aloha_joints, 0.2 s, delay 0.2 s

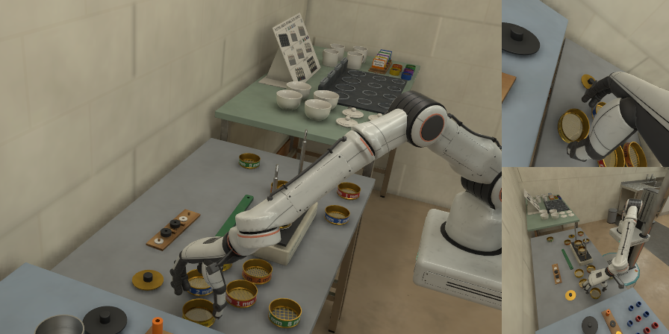R joints -47 51 74 -63 58 82, 641 455 804, 0 -1 -100, 94 -34 0, 96, tips 22 7 177, 34 125 178, 9 125 178, -14 57 94, -30 56 84. Torso joints 493. Base. Camera 223 1408 1688, 29 -84 -45, -93 -37 9
[-0.821, 0.897, 1.296, -1.095, 1.008, 1.428, 0.71, 0.022, 0.007, 0.177, 0.034, 0.125, 0.178, 0.009, 0.125, 0.178, -0.014, 0.057, 0.094, -0.030, 0.056, 0.084, 0.493, 0.000, 0.000, 0.000]

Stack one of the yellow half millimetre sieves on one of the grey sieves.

[-0.824, 0.916, 1.294, -1.102, 0.994, 1.452, 0.62, 0.022, 0.016, 0.177, 0.033, 0.117, 0.178, 0.009, 0.116, 0.178, -0.014, 0.057, 0.094, -0.030, 0.056, 0.084, 0.493, 0.000, 0.000, 0.000]
